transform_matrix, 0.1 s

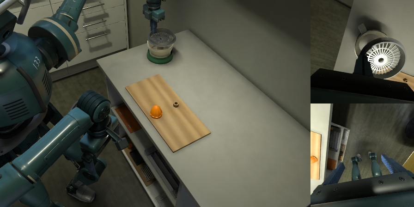R 414 -42 243, 0 0 -100, 0 -100 0, 110. L 188 724 153, 2 0 -100, 93 -37 2, 3. Base. Camera 722 -364 933, -28 61 -74, 89 45 2
right matrix: 1.000 0.000 0.000 0.414 0.000 -1.000 0.000 -0.042 0.000 0.000 -1.000 0.243; gripper: 0.110
left matrix: 0.373 0.928 0.016 0.188 0.928 -0.373 -0.002 0.724 0.004 0.016 -1.000 0.153; gripper: 0.003
base: 0.000 0.000 0.000

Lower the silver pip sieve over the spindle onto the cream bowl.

left matrix: 0.340 0.940 0.006 0.172 0.940 -0.340 0.005 0.744 0.007 0.004 -1.000 0.148; gripper: 0.000
